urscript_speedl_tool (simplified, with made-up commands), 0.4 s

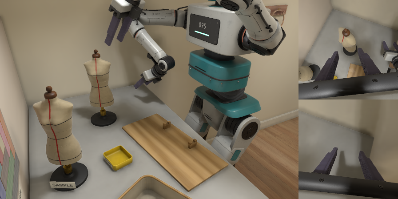R -47 526 1163, -48 66 57, 76 0 65, 64. L -134 208 874, -43 86 28, 55 0 83, 58. Base. Camera 604, 0 47 88, 100 1 0

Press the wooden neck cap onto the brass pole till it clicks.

right: speedl(in_tool([0.000, 0.000, 0.000, 0.00, 0.00, 0.00]), a=5)
right: rq_move(128)
left: speedl(in_tool([-0.011, 0.000, -0.005, 0.00, -0.01, 0.00]), a=5)
left: rq_move(140)
set_base([0.000, 0.000, 0.000])
